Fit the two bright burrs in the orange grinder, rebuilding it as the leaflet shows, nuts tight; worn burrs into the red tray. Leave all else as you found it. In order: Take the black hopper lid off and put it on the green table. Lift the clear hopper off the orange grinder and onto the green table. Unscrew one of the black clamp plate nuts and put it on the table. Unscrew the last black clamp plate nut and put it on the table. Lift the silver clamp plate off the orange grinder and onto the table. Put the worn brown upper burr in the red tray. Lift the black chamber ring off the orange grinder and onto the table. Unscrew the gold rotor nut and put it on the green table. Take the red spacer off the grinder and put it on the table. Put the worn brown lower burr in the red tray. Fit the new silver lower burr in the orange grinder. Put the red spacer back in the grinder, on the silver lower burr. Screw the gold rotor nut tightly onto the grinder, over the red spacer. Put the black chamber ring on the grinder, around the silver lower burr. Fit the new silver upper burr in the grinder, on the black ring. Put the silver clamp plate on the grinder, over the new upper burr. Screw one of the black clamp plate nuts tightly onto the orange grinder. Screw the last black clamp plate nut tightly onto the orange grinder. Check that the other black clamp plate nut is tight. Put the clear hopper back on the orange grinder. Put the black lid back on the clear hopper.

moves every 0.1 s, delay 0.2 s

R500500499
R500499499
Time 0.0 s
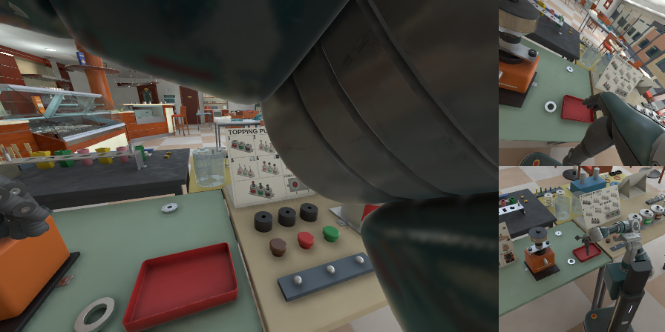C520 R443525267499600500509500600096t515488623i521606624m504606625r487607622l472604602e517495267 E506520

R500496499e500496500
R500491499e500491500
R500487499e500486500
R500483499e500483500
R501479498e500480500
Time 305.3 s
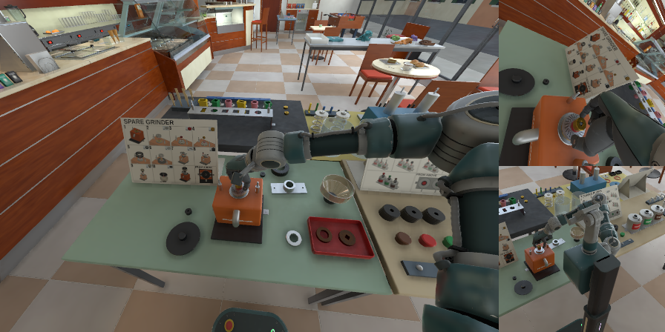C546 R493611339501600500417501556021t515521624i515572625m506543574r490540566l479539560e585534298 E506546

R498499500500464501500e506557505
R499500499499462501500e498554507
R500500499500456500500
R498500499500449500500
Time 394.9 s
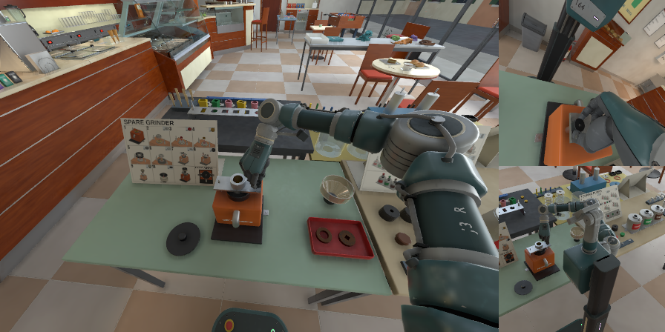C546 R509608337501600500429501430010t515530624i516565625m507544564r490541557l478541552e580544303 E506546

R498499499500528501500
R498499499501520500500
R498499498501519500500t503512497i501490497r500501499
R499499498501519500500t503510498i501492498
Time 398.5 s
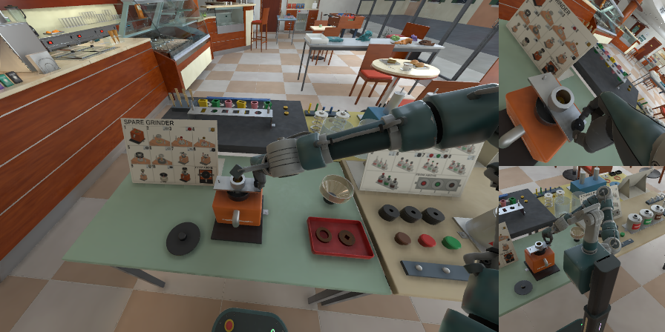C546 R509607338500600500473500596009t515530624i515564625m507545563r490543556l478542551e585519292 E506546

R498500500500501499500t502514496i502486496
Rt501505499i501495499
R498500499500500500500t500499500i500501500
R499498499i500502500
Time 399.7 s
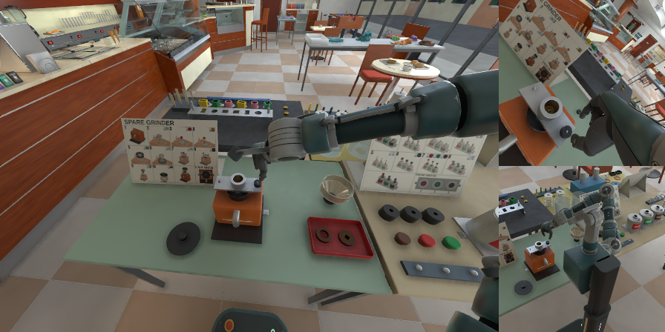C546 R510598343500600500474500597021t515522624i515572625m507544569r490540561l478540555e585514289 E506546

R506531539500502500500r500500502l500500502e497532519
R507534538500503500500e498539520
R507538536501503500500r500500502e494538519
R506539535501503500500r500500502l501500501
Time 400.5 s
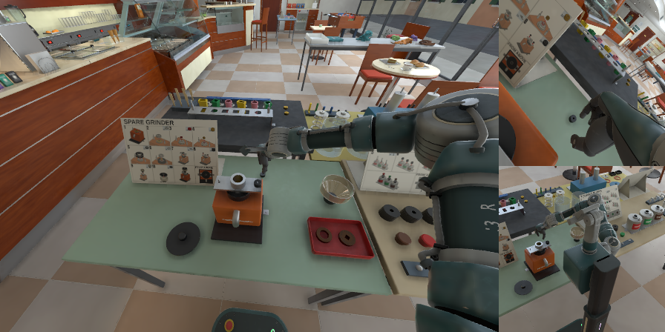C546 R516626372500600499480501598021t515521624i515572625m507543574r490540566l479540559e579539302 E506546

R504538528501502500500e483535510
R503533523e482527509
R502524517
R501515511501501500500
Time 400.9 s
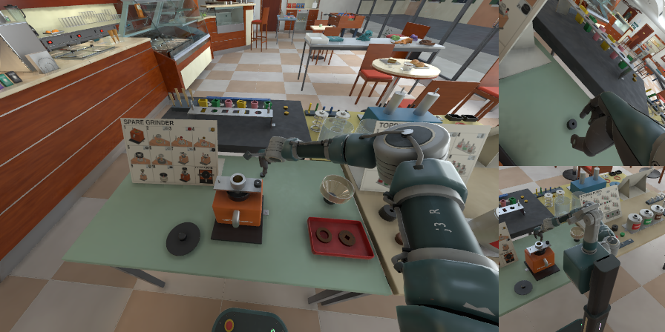C546 R518642384500600499482501598021t515521624i515572625m507543574r490540566l479539560e572553306 E506546

R500506505
hold
R499500499
hold
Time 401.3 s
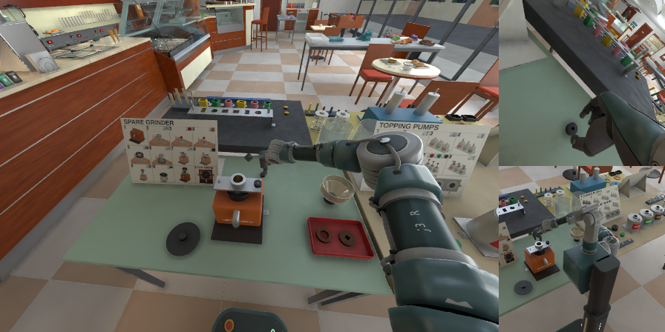C546 R519646387500600500483500599021t515521624i515572625m507543574r490540566l479539560e570557307 E506546

hold
R499502498
R499504498501500500500
R499505498
R499505499
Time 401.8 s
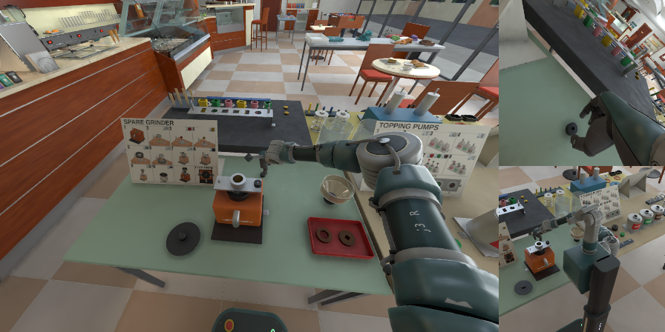C546 R519647387500600500483500599021t515521624i515572625m507543574r490540566l479539560e570557307 E506546

R499504499
R499504499
R499505499
R499506499
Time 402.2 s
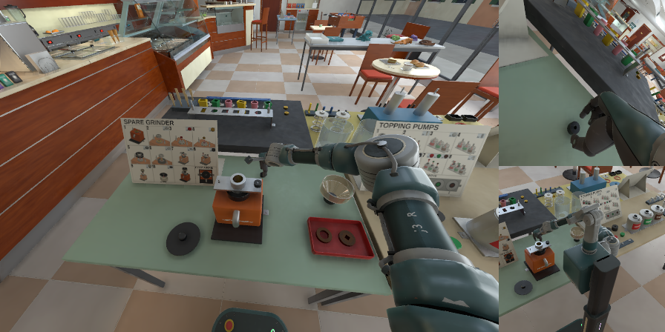C546 R519649387500600500483500599021t515521624i515572625m507543574r490540566l479539560e569559307 E506546

R499505499
R499504499500500500500
R499504499
R499505499
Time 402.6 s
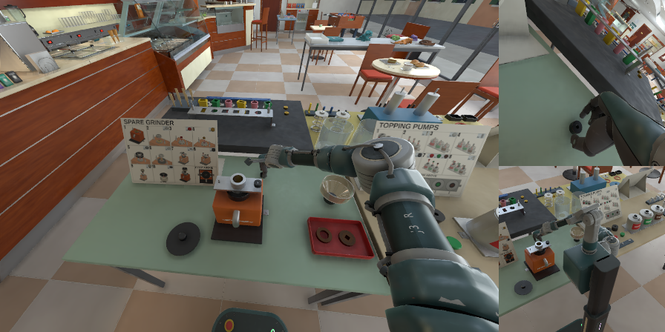C546 R519651387500600500483500599021t515521624i515572625m507543574r490540566l479539560e569561307 E506546

R499505499
R499505498
R500505498
R500505499
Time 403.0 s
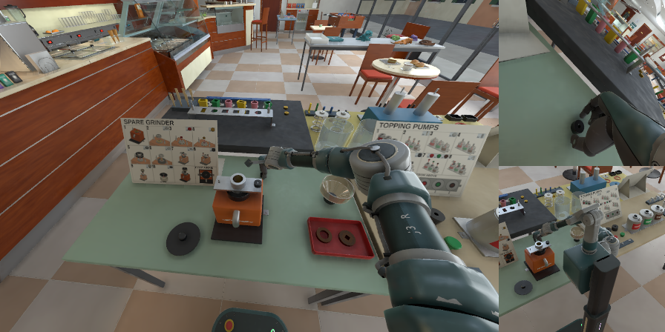C546 R519653387500600500483500599021t515521624i515572625m507543574r490540566l479539560e568562308 E506546

R499499499
hold
Ri500501500
hold
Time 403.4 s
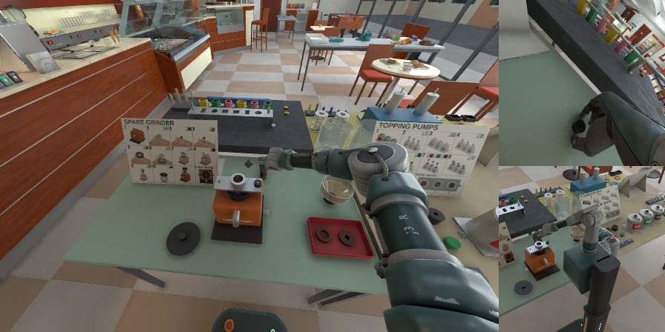C546 R519654387500600500483500599021t515521624i515572625m507543574r490540566l479539560e568563308 E506546

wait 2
R500499499t500503500i500498500
Rt500508500i500492500
Rt500511500i500489500
Rt500510500i501489500
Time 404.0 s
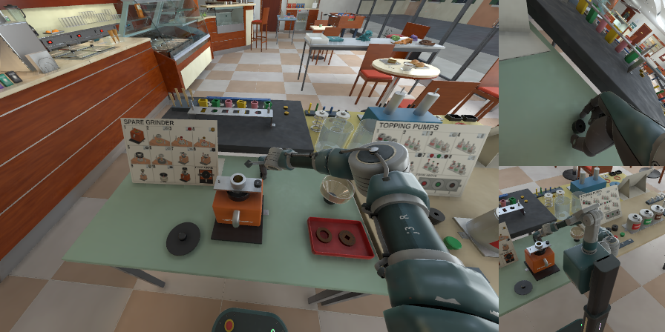C546 R519654387500600500483500599020t515523624i515572625m507543574r490540566l479539560e568563307 E506546

Rt500502500i500498500
Rt500508497i501492497m500500498r500500498l500501498
Rt501515495i502486495m500500497r500500497l501500497
Rt502517494i503484494l501501497
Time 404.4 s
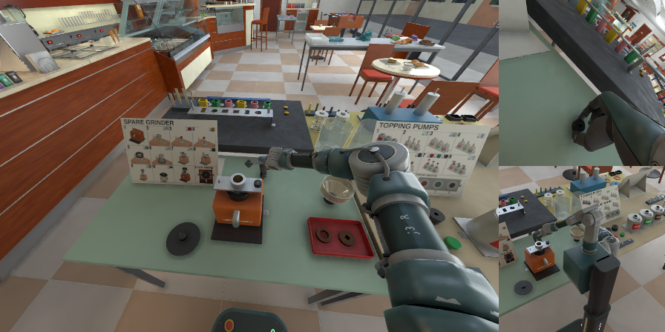C546 R519653387500600500483500599011t515528625i515565626m507543574r490540566l479539560e568563308 E506546

R499497498t502518495i503483495m500500497r500500497l501501497
R499489498m500500497r500500497
R498478498500498500500t501517495m500500497l500500498
R494466493500492500500i502483494m500500497r500500497l500500498
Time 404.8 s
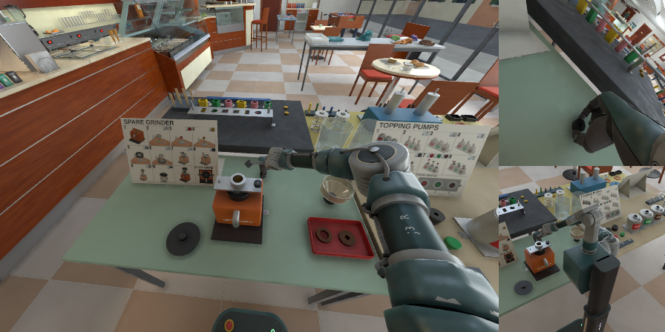C546 R519653387500600500483500599009t516530624i516564625m507543570r490540562l479540556e569562307 E506546

R490458488500484500500
R486461483500475500500m500500497r500501497l500501498
R483468481500468500500
R481473480500464500500m500500497l500501498
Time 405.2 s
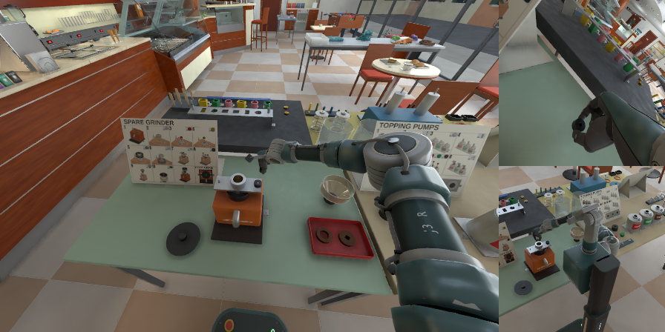C546 R517639384500600501468499595009t515530624i516564625m507543567r490540559l479540554e575552305 E506546

R482475481500464500500m500501498r499501498
R484478482500464500500
R484477482499461500500
R482475480499455501500t502517495m500501499r500502499
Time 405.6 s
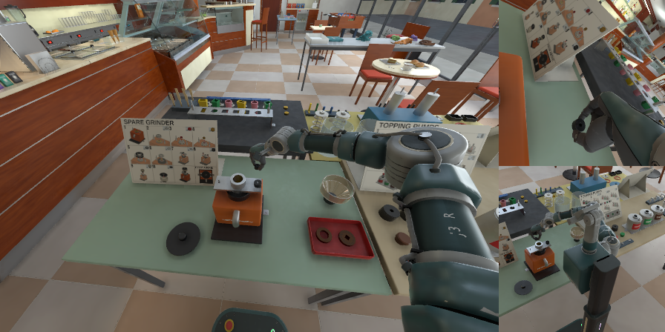C546 R510628377501600501428500569009t515530624i516564625m507544564r490541557l478541552e580554303 E506546

R480473479499450501500e481515507
R480473478500448501500e470508513
R480473479500447500500e459501516
R481474479499447500500e451496516
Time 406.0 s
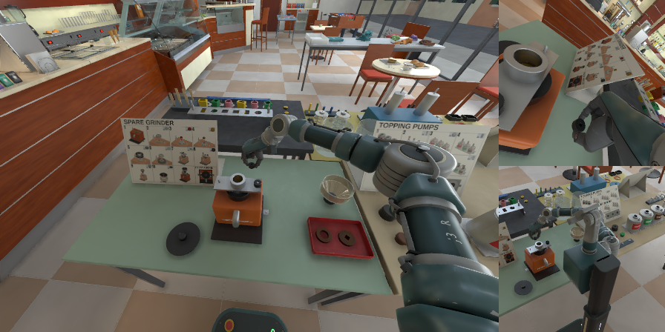C546 R503619369500600501401500512010t516530624i516564625m507545563r490543556l478541551e574560306 E506546

R481473479499448500500e445491515
R481474478499448499500e441487512
R481475478500448499500e438485509
R480477478500448499500
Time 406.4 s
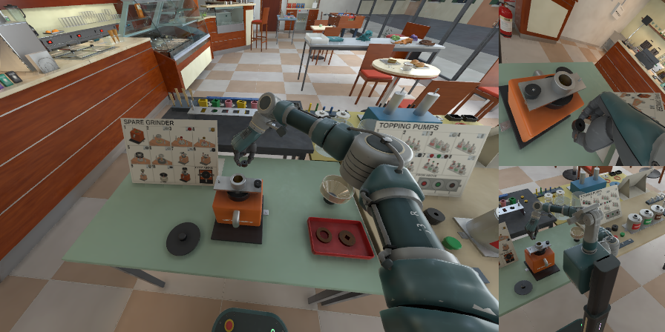C546 R496608361499600501418500443010t516530624i516564625m507545562r490543556l478541551e555557311 E506546

R481479478500450499500
R482487479499455498500e448485496
R484491480499459498500e454473493
R482493478500458498500e458464489
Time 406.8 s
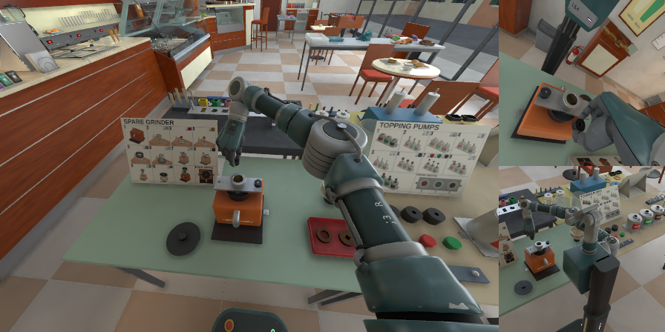C546 R488598353498600501476501403010t516530624i516564625m507545562r490543556l478541551e535550312 E506546

R480493475500454499500e461466486
R480499475500458499500
R484509479499467500500
R490515487500480500500e494512501
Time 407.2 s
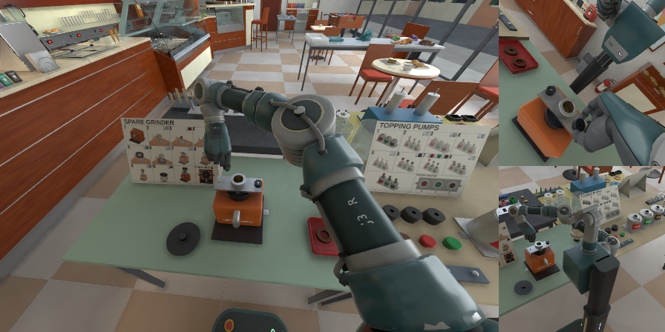C546 R481596344500600500536501407010t516530624i516564625m507545562r490543556l478541551e521537307 E506546

R495517494500491500500e498518503
R499513498e502515502
hold
hold
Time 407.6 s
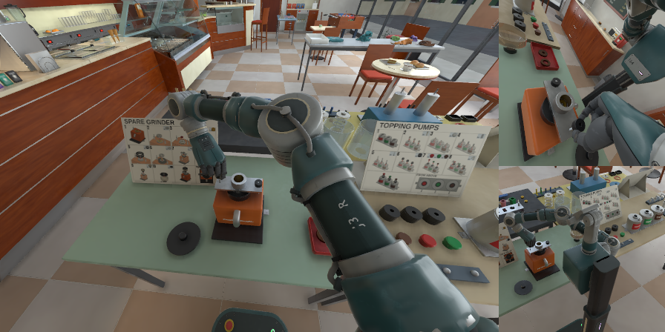C546 R477602340500600500558500419010t516530624i516564625m507545562r490543556l478541551e519541308 E506546

hold
R500499498
hold
R499500498
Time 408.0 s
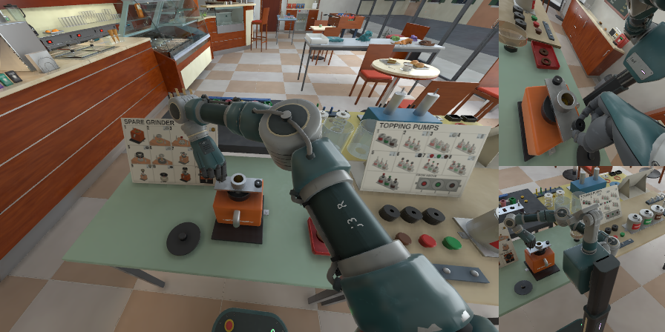C546 R477602340500600500558500419010t516530624i516564625m507545562r490543556l478541551e520542308 E506546

hold
R499502498
R499503499
R500505499
R500505499
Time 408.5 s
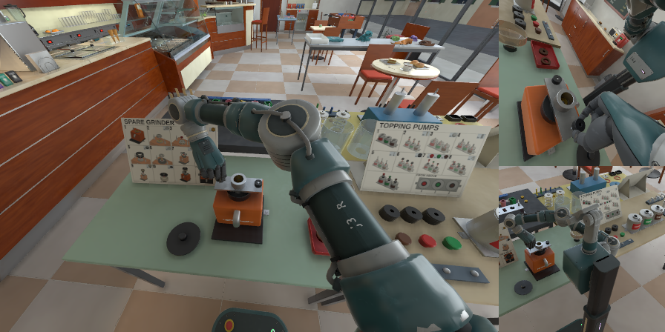C546 R476603340500600500558500419010t516530624i516564625m507545562r490543556l478541551e519542308 E506546

R501505498e501509502
R500504498
R500504499
R500504499
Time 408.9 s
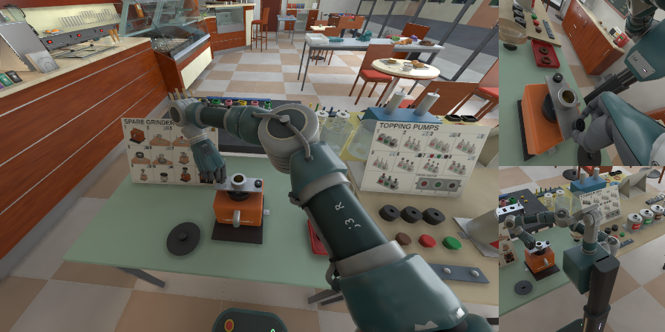C546 R477605340500600500558500418010t516530624i516564625m507545562r490543556l478541551e520545308 E506546

R500505498
R500505498
hold
R500501498t500518494
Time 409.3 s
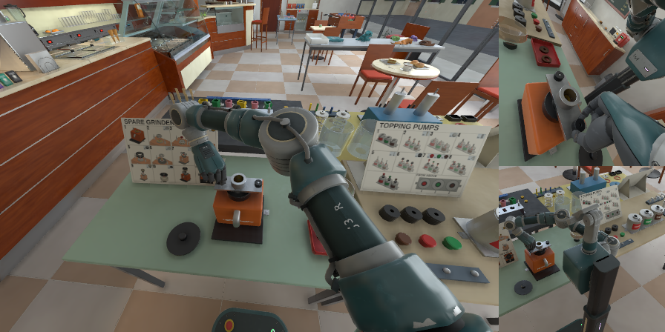C546 R476607340500600500558500418010t516530624i516564625m507545562r490543556l478541551e520546309 E506546

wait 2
R500501498500511500500e505511502
R499501498500525500500e512520504
R500501499500540501500
R500501499500551501500
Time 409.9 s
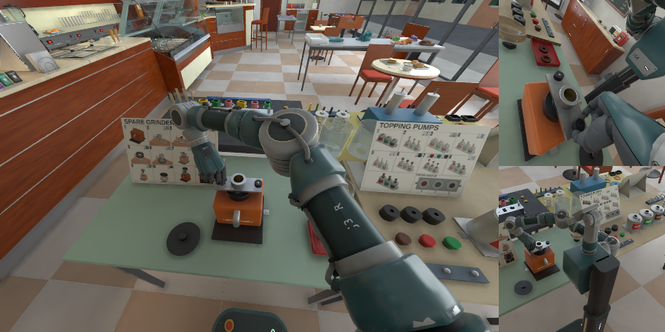C546 R477607340500600501550500413010t516530624i516564625m507545562r490543556l478541551e522549310 E506546

R500501498500557500500
R499501498499559500500
R499501498499559501500
R499501499500559501500
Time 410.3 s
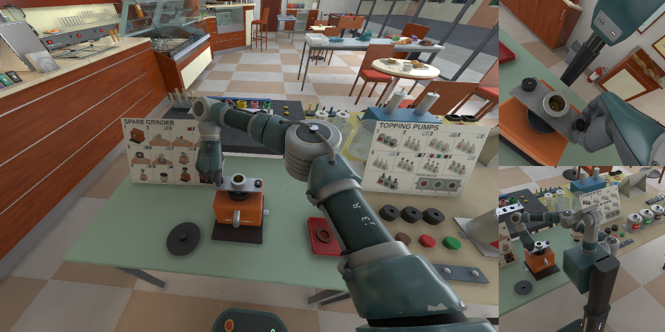C546 R476607340501600501482501402010t515530624i516564625m507545562r490543556l478541551e539554312 E506546

R499501499500559501500e562499492
R499501499500559501500
R499501499500557501500e546482488
R499501499500553501500
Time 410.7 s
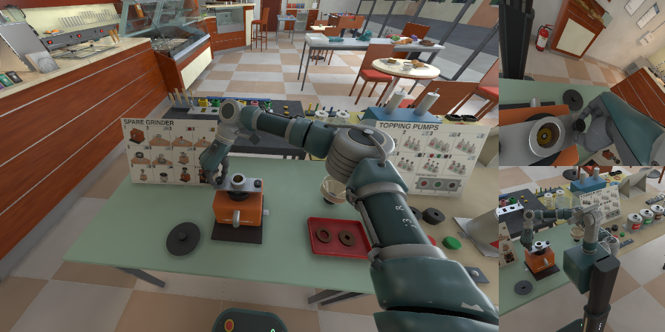C546 R476607340501600501416501446010t515530624i516564625m507545562r490543556l478541551e563553310 E506546

R499501499500547501500
R499502499500540500500e508460491
R500502499500535500500
R500502499500533500500
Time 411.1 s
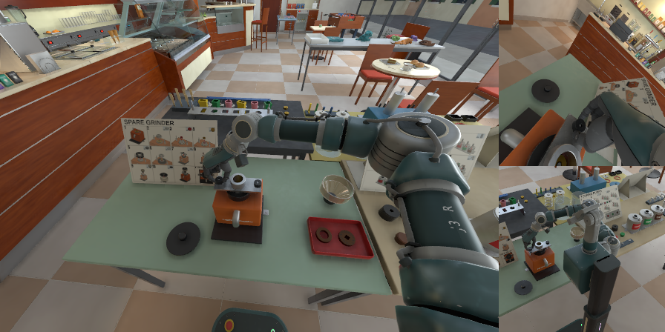C546 R476607341500600500401500514010t514530624i516564625m507545562r490543556l478541551e572540306 E506546

R500502498500532500500t504518494i502484495e486464494
R500502498500531499500e490483498
R500502498500530499500e496508504
R500502498500535499500e499522508
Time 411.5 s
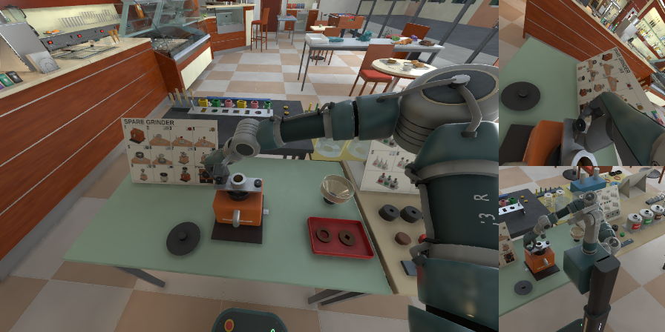C546 R476607341500600500418500557010t514530624i515564625m507545562r490543556l478541551e568526303 E506546

R500502499500545499500
R500502499501553499500
R499502498501557499500t501516495
R499502499501558499500e450502509
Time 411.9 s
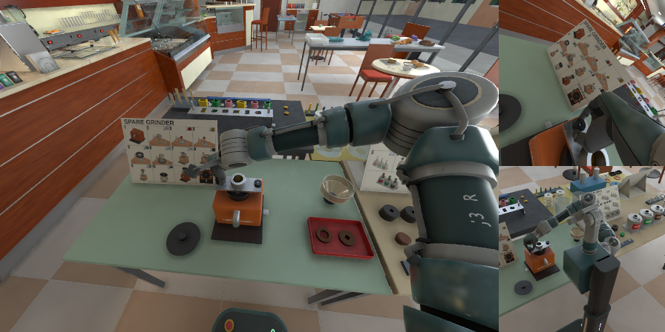C546 R476607340499600499459500591009t517531624i515565625m507545562r490543556l478541551e562531307 E506546

R500502499500559499500
R499501499500559498500e454530510
R499501499499559499500e461555511
R500501499499559499500
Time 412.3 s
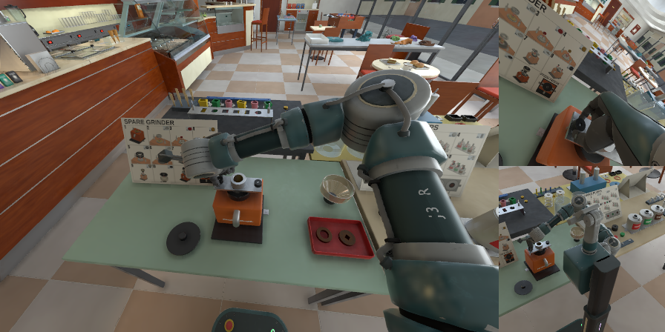C546 R477607341498600501538500593010t516530624i515564625m507545562r490543556l478541551e544536311 E506546

R500501498499559499500e460528500
R499501498499554498500e461504496
R499501498499544499500e470493495
R500500498500532499500e480490495
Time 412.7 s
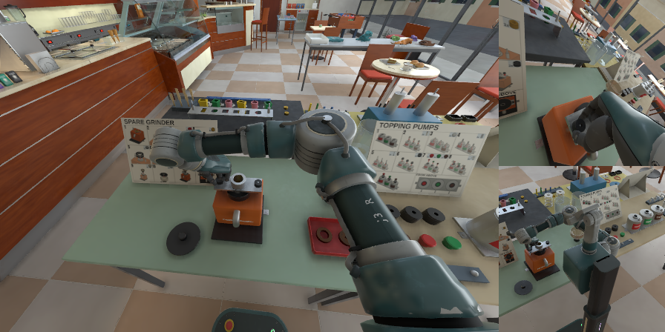C546 R477608340499600501594501535010t515530624i515564625m507545562r490543556l478541551e530548311 E506546

R500500498500521500500
R500500498499512500500e494498498
R500501498499505500500
hold
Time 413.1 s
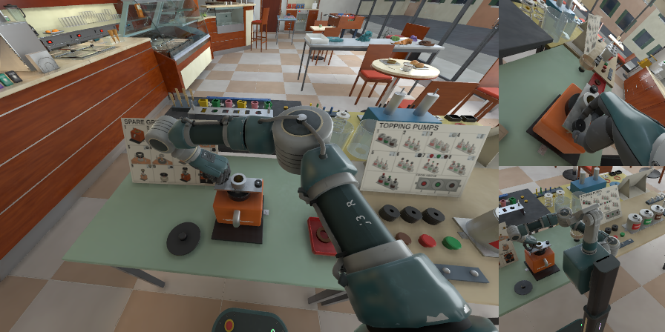C546 R477607340500600501600500495010t515530624i515564625m507545562r490543556l478541551e524545310 E506546

hold
R500500498500499500500t502515496i502486496
R500501498500497500500t501506499i501494499
R500501498499488500500t500499500i500501500e505505502
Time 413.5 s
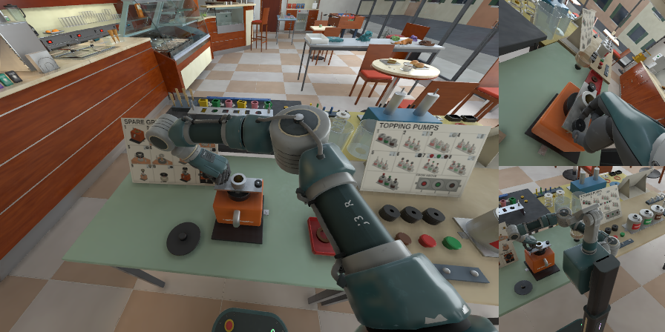C546 R477608340500600501600500493010t516530624i515564625m507545562r490543556l478541551e524545310 E506546

R500501498499477500500i500501500
R500501499500461500500t499498500i500501500e521503504
R500500499500449501500t499498500i500502500e532503505
R500499499500443501500t499495500i500504500m500500501e539505505
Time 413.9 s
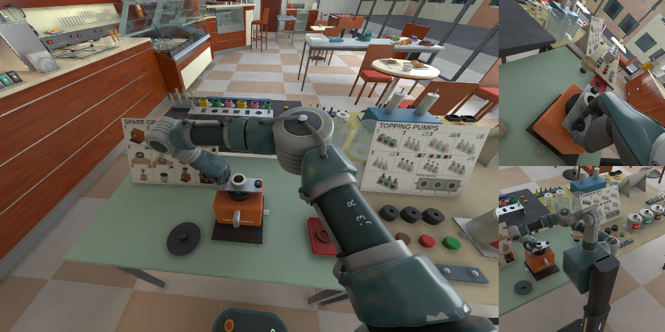C546 R477608340500600500599500515013t516528624i515566625m507545562r490543556l478541551e528545311 E506546

R500500499500442500500t499494500i500506500m500499505r500499502l500499504
R500500499500442500500m500499506r500498506l500499503
R500499499500442500500m499500506r500498504l501498506e550502498
R500499499500442501500m499500506r500498506l501499504
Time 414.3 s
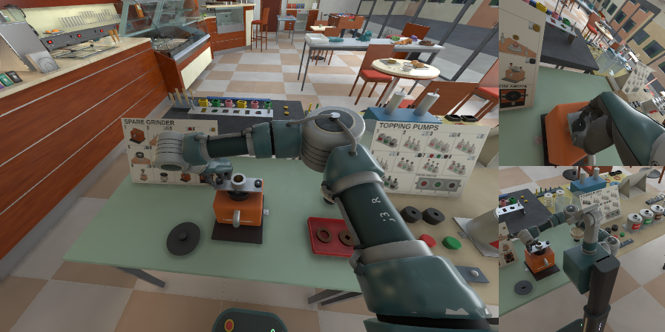C546 R476608340500600500558500581019t515523624i515571625m507544565r490542557l478541553e545545312 E506546

R500500499500442501500m500500505r500499505l500500503e553503491
R500500498500442501500i500499500m500499504l500500502
R499499498500444501500m500500502
R499499499500450501500r500500501e533502489
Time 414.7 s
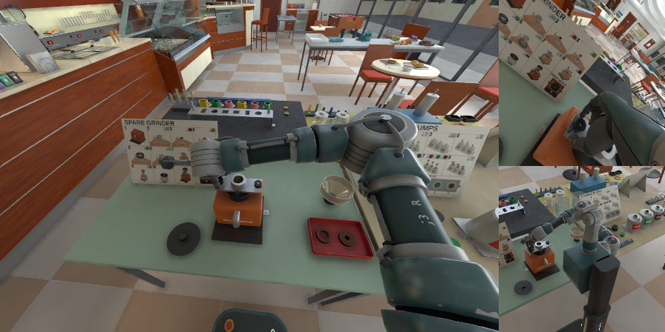C546 R476608340501600500480500598022t515522624i515573625m506544572r490540564l478540558e565546309 E506546

R499499501500456501500m500500501r500500501l501500501
R499499501499459501500
R499499501499461501500
R498499500499462501500
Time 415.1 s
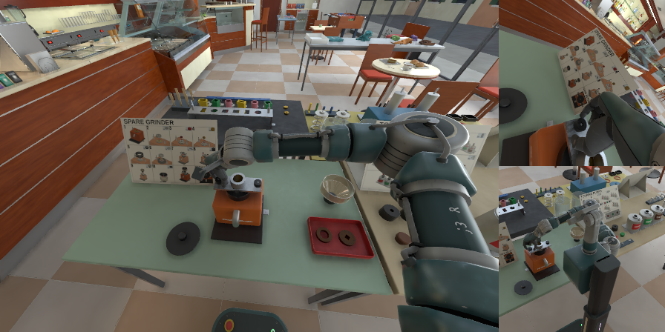C546 R476607340501600501422500563022t515521624i515573625m506543574r490540566l479539559e575546305 E506546

R498499500500461501500
R498499500500458501500
R499500499500455500500
R499500499500450500500
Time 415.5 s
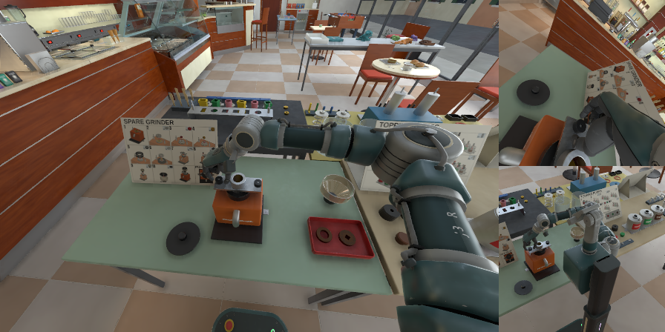C546 R476607340500600501401500513021t515521624i515573625m506543574r490540566l479539559e573555306 E506546

R499499499500445500500
R498499499500443500500e445506512
R498500499500442500500
R499500499501441500500e438486506
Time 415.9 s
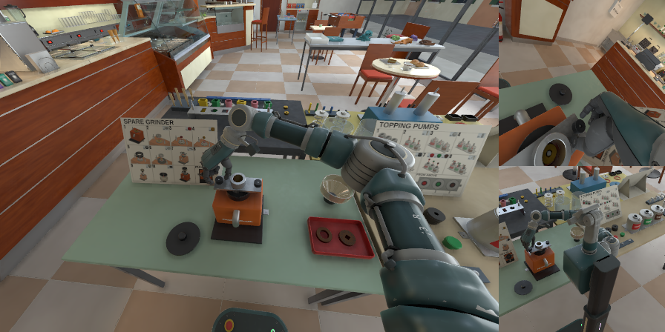C546 R476607340500600500417500444021t515522624i515573625m506543574r490540566l479539559e557562310 E506546

R500500499501441499500e435481503
R500498500501442499500
R500500499501444498500
R500500500501450498500
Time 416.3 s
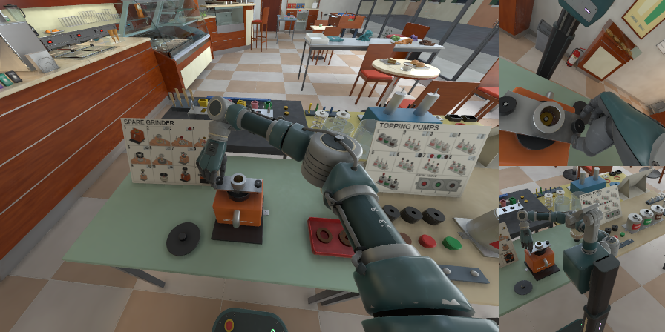C546 R476607340499600500484500401021t515522624i515573625m506543574r490540566l479539559e534557312 E506546

R501500500501459498500e468467491
R502498500501471499500
R501499499501482499500e488488496
R501500499500490499500
